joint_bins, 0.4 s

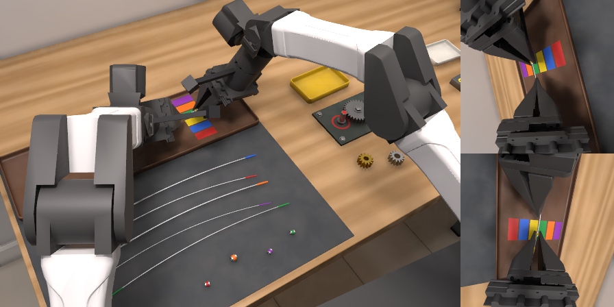R joints 18 65 44 50 77 99, 611 -42 39, 28 32 -91, 93 13 34, 7. L joints 22 51 81 4 79 102, 602 1 40, 55 -44 -71, -76 8 -64, 0. Camera 6 203 713, 55 -30 -78, -41 -91 5

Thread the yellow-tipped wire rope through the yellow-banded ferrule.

127 135 124 125 125 113 0 134 127 142 115 144 146 0
